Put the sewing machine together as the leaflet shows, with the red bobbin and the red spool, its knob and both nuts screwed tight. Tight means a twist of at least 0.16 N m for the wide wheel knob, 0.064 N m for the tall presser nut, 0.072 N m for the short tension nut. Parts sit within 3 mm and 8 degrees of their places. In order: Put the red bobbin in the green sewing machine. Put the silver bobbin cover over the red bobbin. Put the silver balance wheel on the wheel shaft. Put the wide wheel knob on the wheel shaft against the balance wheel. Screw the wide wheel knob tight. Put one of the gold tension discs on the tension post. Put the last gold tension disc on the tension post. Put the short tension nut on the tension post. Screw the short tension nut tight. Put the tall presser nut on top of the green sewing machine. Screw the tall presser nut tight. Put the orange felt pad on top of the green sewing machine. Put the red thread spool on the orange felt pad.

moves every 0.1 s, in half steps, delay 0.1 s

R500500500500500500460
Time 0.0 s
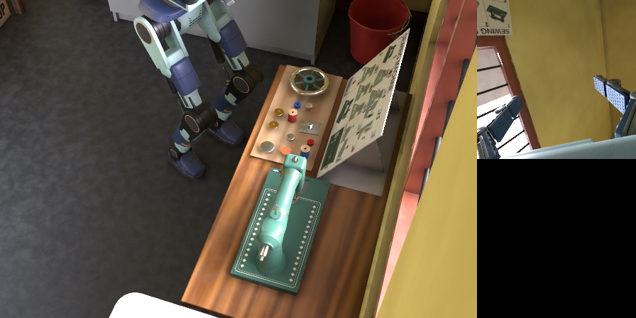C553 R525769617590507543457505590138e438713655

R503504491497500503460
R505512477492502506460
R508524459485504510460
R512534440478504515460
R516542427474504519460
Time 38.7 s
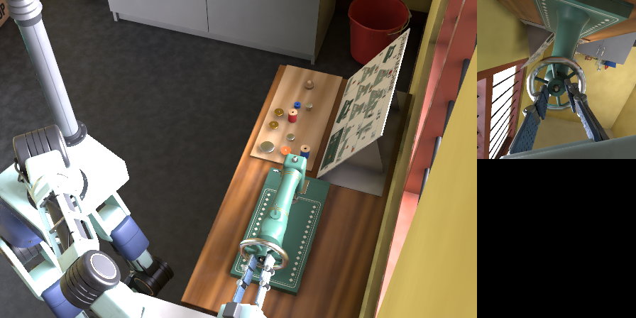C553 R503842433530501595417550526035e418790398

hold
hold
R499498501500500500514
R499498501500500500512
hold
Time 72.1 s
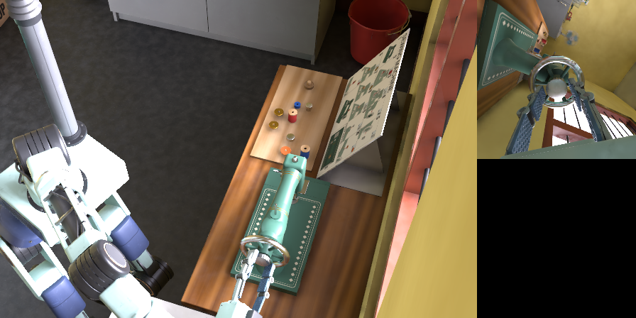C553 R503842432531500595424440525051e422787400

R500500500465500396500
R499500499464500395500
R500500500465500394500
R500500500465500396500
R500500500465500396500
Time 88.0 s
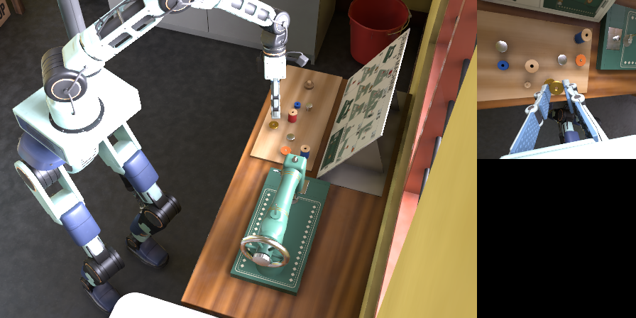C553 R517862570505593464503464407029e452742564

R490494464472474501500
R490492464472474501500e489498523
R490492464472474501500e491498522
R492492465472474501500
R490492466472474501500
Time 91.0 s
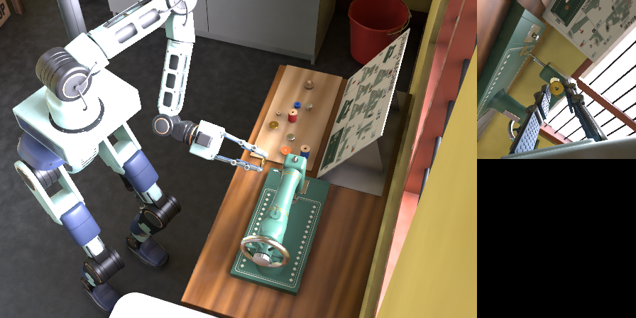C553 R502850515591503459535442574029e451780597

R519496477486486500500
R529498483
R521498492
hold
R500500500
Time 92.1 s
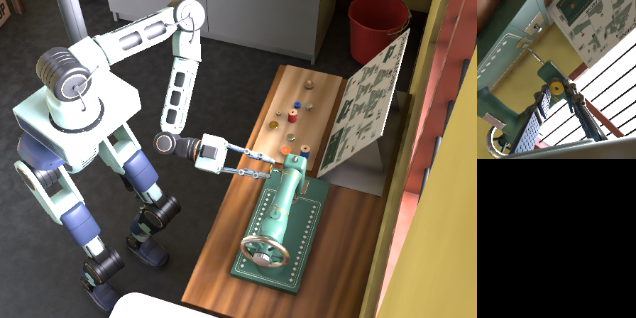C553 R508850509595500469527451583029e455790593

R508502497
R508500497
hold
hold
hold
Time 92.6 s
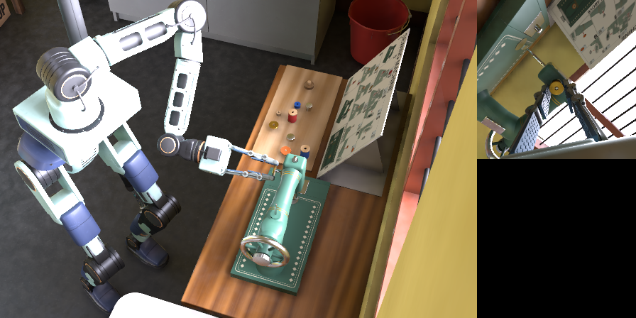C553 R510851508595500469527450582029e456790592

R511500497
R520500494
R520500494
R515500495
hold
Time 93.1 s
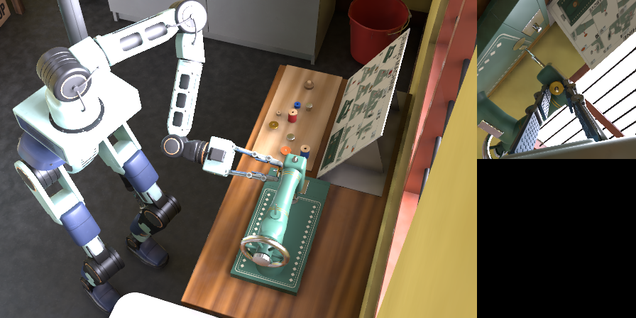C553 R513851507595500469527450582029e456789591

hold
hold
R500500500500500500515
R500500500500500500510
hold
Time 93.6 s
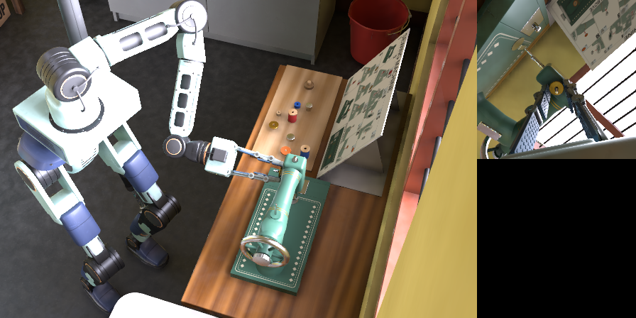C553 R514851507595500469527450582038e456789591

hold
hold
hold
hold
hold
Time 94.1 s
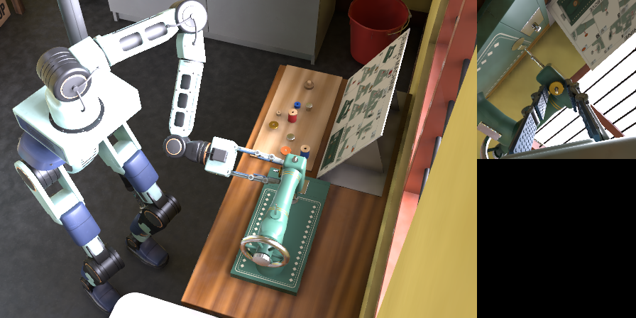C553 R514851507595500469527450582039e456789591

hold
hold
hold
hold
R485500505e492510512
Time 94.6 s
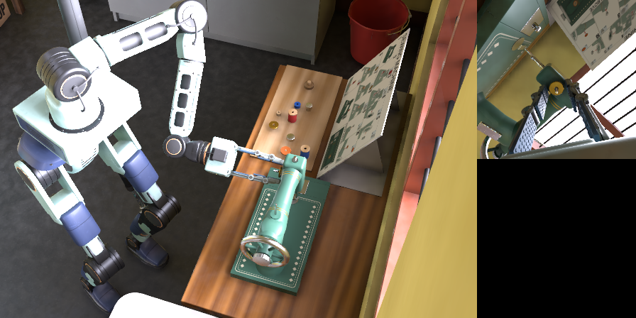C553 R514851507595500469527450582039e456789591

R466500512e489506517
R456500527504502507500e482480522
R460502537510506512500
R480506545516510521500
R502508545519512526500
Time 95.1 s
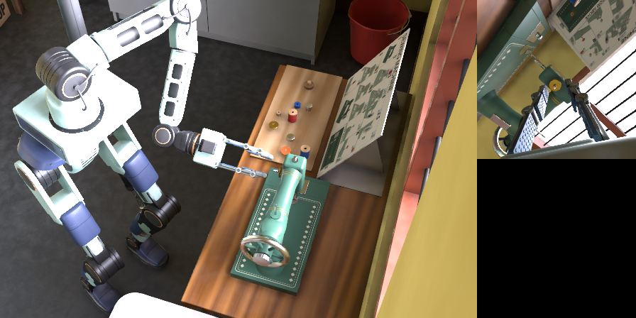C553 R505851513594508466533448579039e453784596

R510506548522512529500
R510506548524512530500e449372493
R512508549524512530500e446380485
R512508549521510530500e448394476
R510506548521510530500e451406471
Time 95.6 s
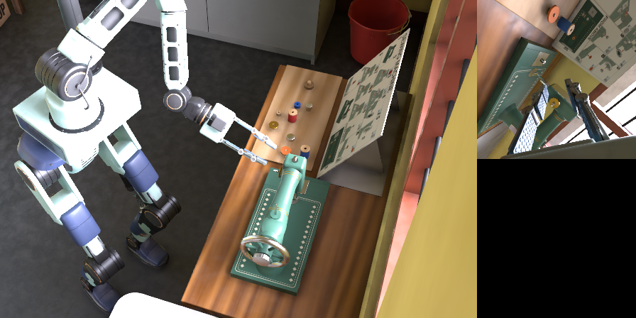C553 R508853526583540461556445563039e440752596

R509506549524512530500e455420469
R509506549524512530500e461438474
R509508549524512530500
R509508549522512529500
R509506549522512529500
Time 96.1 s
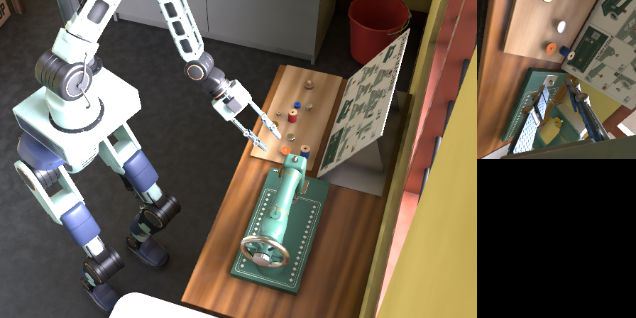C553 R511855541562571465578454543039e428732590

R507508551524510530500
R509508549524510530500
R509508549522512529500
R509506552521512530500
R507506551521510530500e527518495
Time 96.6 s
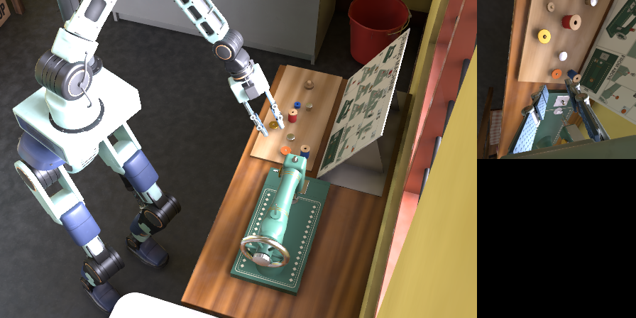C553 R513857553538589475591468527039e426733593

R507506548522512529500
R507506548524512530500
R507508551522510529500
R509510546522510526500
R507514542521510525500
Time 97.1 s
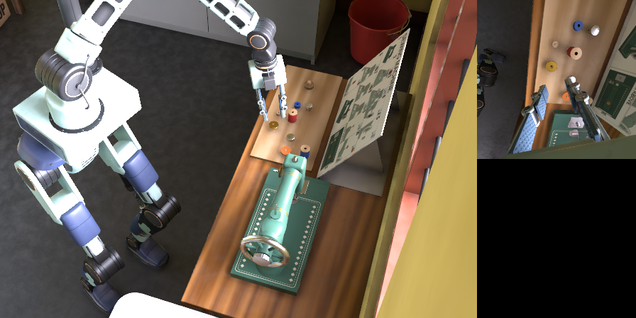C553 R516859568508599493599493511039e438741589

R504526525515508516500
R502536510
R500524503
hold
R500500500
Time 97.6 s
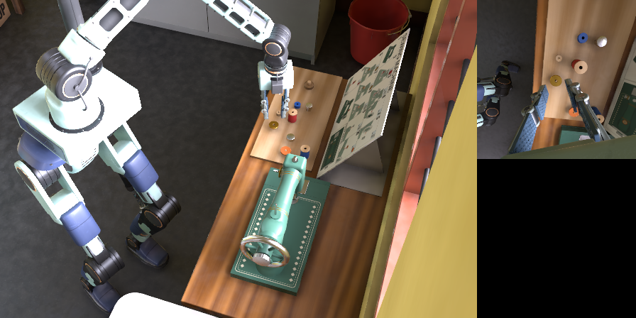C553 R516864571500600499600500507039e444747587

hold
hold
hold
R500514500501500501500
R499530499
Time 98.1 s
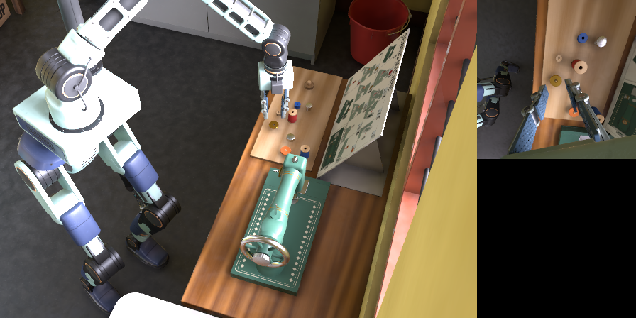C553 R516864571501600499600499507039e444746587

R499542499
R499544499
R499536499500502500500
R499524499
R500510500500500500500
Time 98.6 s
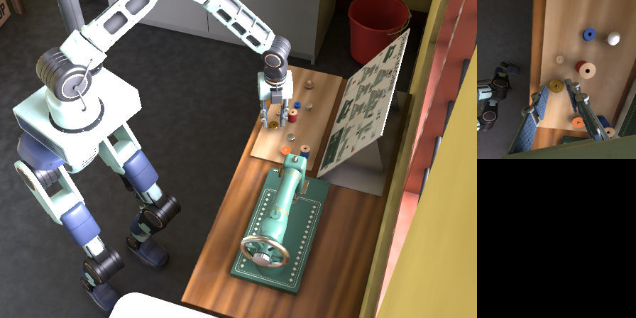C553 R516875571500600500600500507039e447752587

hold
hold
R499500501500500500479
hold
R500500500
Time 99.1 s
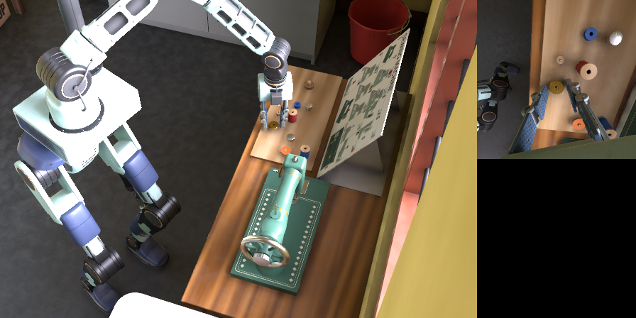C553 R516875571500600500600500507036e448753588

hold
hold
hold
hold
hold
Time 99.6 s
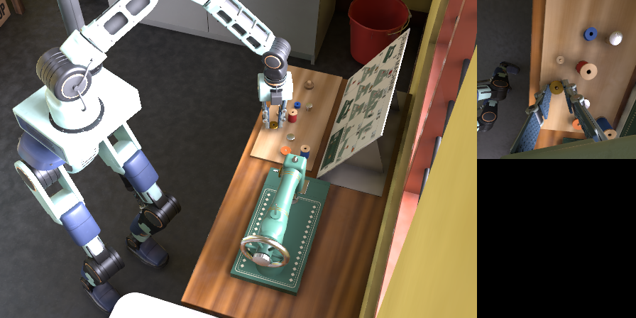C553 R516875571500600500600500507027e448753588

hold
hold
hold
hold
hold
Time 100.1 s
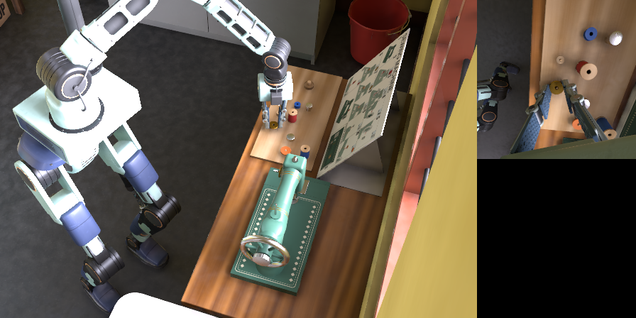C553 R516875571500600500600500507027e448753588

hold
hold
hold
hold
hold
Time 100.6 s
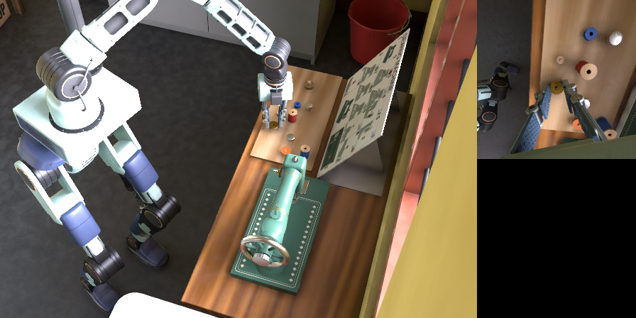C553 R516875571500600500600500507027e448753588

R500484500
R500464500
R498446493496496496500
R495440482488492492500
R493456472483488486500
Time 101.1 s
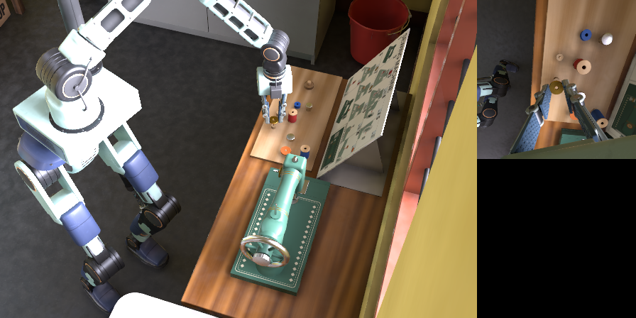C553 R516867570502600497600498509027e445748588

R492480462477484484500
R491492456472482480500
R491492456472482480500
R490492458472482480500
R490492458472482480500e456504541
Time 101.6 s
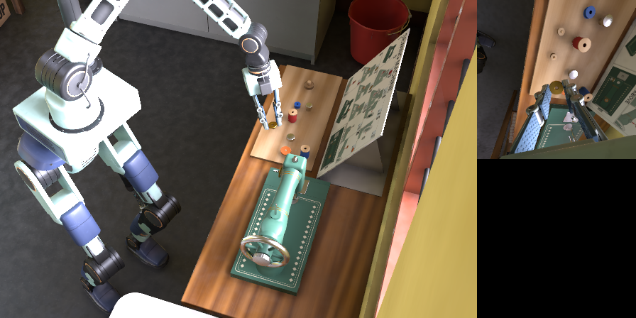C553 R513862559521595478595485526027e433742595

R490492458472482480500e458508542
R490490458472482480500
R490492458472482480500
R490492458474482481500
R489492457472482480500
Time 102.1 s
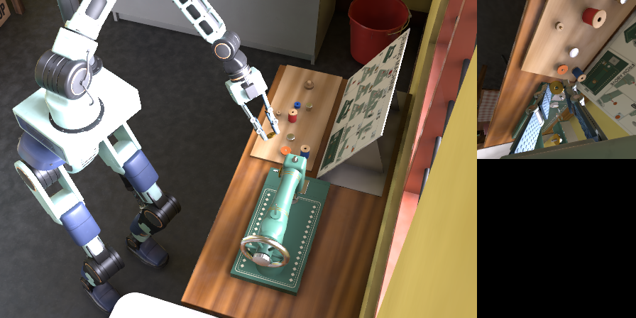C553 R510859547545580460584477549027e423743604

R489490457472482480500
R490490458474482481500
R490492458474484481500e506520508
R490492458474482478500e512530511
R490490458474482478500e516542518
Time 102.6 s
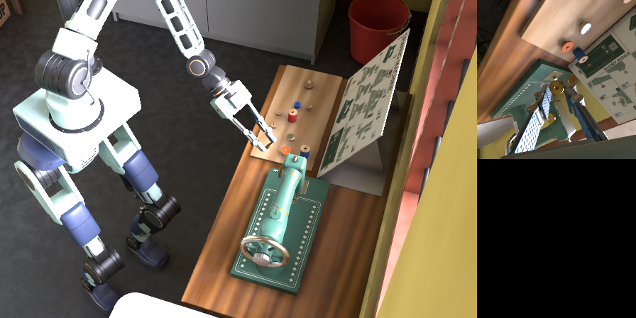C553 R508857535566559453570477568027e422748608

R490490458474482481500e519556521
R492492459474482481500
R490492461475482480500
R490490461474482478500
R490490461474482478500e523614522
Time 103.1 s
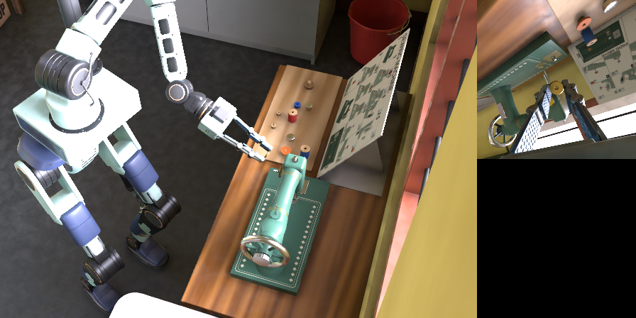C553 R505854524583533455552484584027e429767613

R489490459474482478500e522624518
R490490461474482481500e523626502
R492490459474482481500e521630492
R497492462477482481500
R504494463480486484500
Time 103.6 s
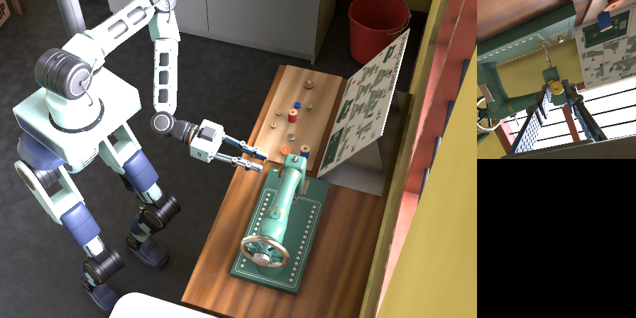C553 R503852515593510464537496593027e434794615

R517496473488492489500
R528498482494496495500
R519498491
hold
R501500501
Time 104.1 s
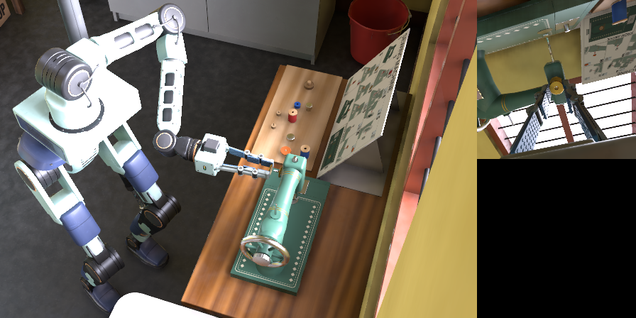C553 R507851509595501469531501595027e439809608

hold
hold
hold
hold
hold
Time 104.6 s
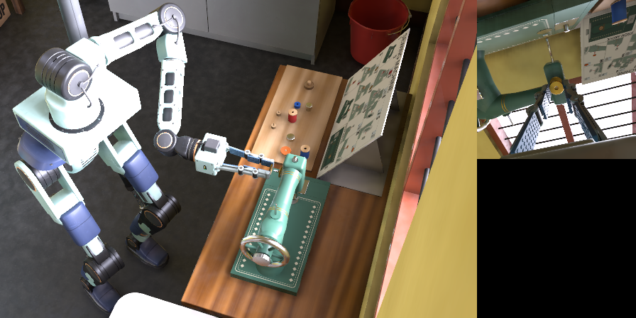C553 R507851509595501469531501595027e439809609

hold
hold
hold
R506500497
R511500494
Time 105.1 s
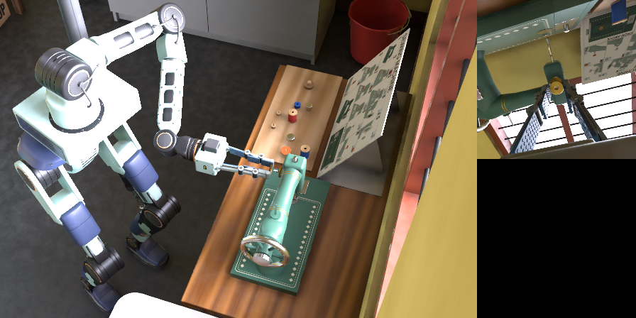C553 R507851509595501469531501595027e439809609

R511500494
R508500497
R506500497
hold
hold
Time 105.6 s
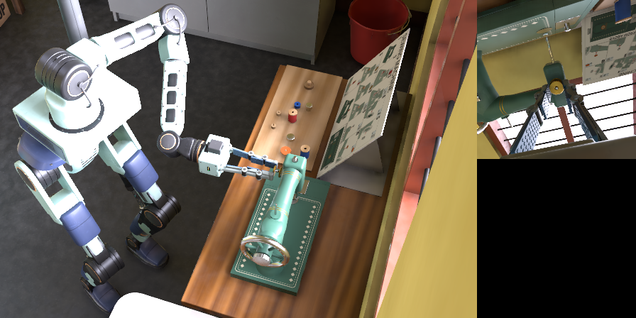C553 R510851508595501469531501595027e440809607

hold
hold
hold
R507500498
R515500495
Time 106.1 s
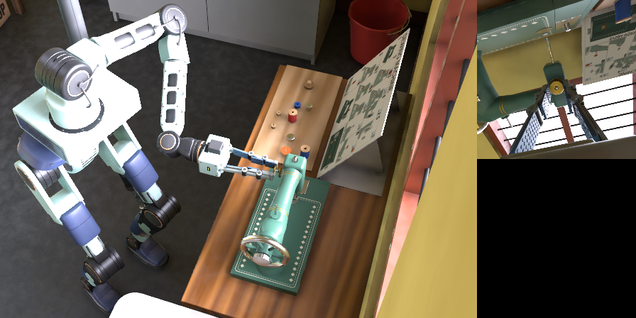C553 R510851508595501469531501595027e440809607

R518502495
R513502498
R507502498
Re499504501
hold
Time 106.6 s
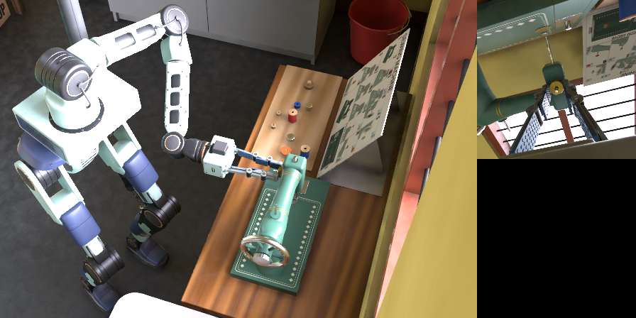C553 R513851507595500469531501595027e441808606

hold
R503500500501500501514
R503500500501500501512
hold
hold
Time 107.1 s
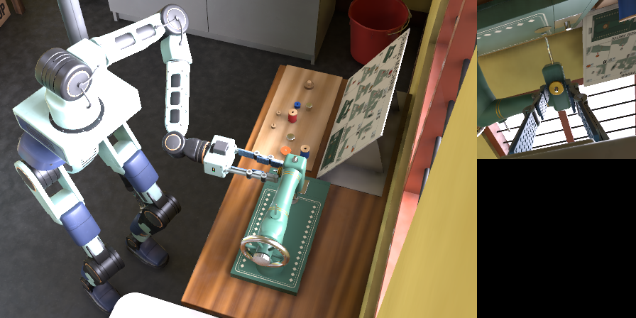C553 R513851507595501468532500595039e441808606

hold
hold
R483500506
R466500512500500500496
R458500521503502506500
R463504528509506511500e471454534
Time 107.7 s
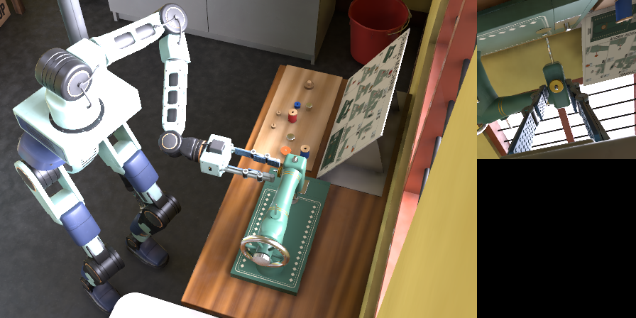C553 R508851509595502468532500595037e439806609

R486504533515510516500e474420531
R510506534521512522500
R520508535522512526500
R520506535524514527500e481370496
R518506533522514526500e480374489
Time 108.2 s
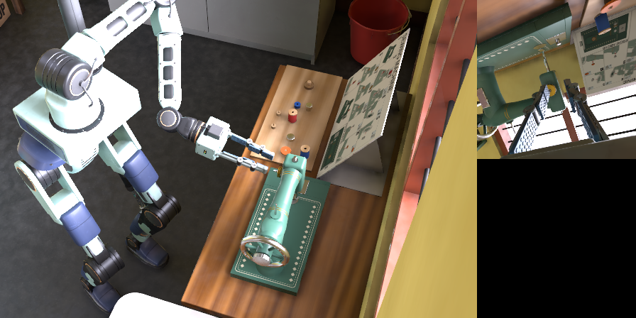C553 R508853518589525461542492591035e433778613

R520506535522514526500e489368465
R520506535522514526500e495366446
R520506535522512526500e496378436
R518506536524512527500e496396431
R518506536524514527500e496414434
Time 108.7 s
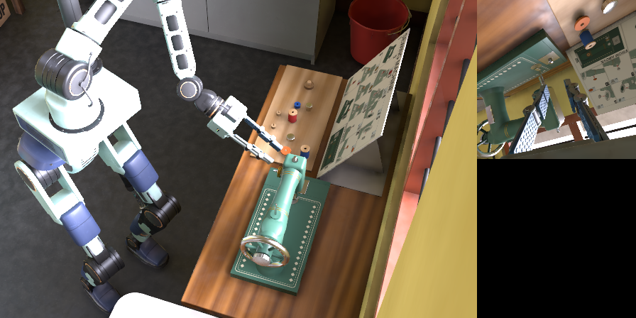C553 R512854527576551459554486583035e431751604

R518506536522514526500e499434442
R518506536523512525500e501452449
R518504536525512526500e506468459
R518506536524514527500e509482470
R520506538524514527500e515496481
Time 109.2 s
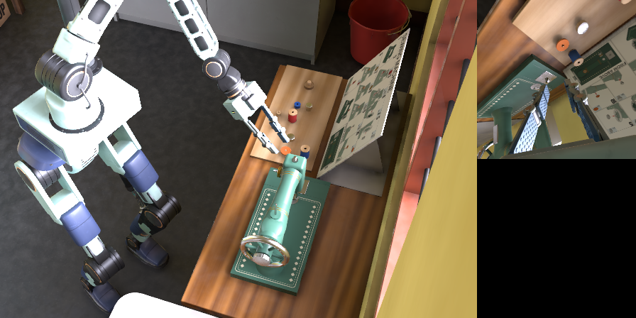C553 R517856536555575464568484572035e431735590

R518506536523512525500e518510489
R518506539523512525500e524518495
R517506538522512526500e531522490
R517506538522512526500e536522482
R518506536525512526500e543526474
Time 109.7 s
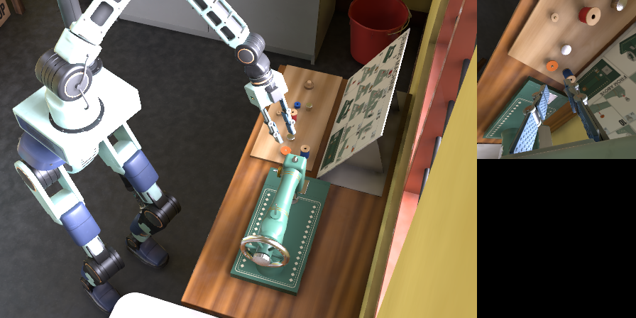C553 R522857546531592476580489559035e436738588

R518506536525514526500e546530472
R518508536523514525500
R517510535522512523500
R514516529519510521500
R508526518512506514500
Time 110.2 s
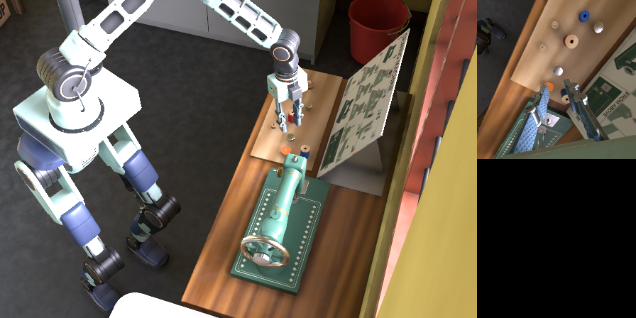C553 R527859556506600494588498547035e449747581

R503534508506502505500
R500522503
hold
hold
R500518500
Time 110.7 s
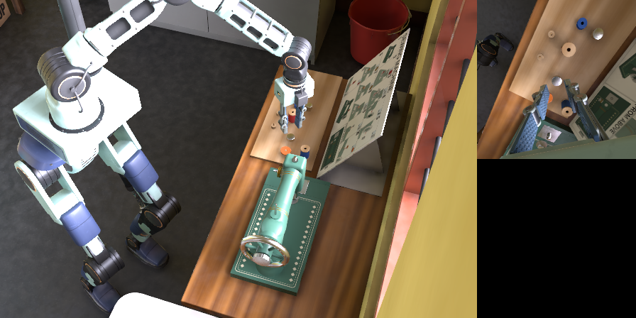C553 R528864559499600499589501545035e453753578

R500536500
R501548499
R501546499501500499500
R500538500
R500526500
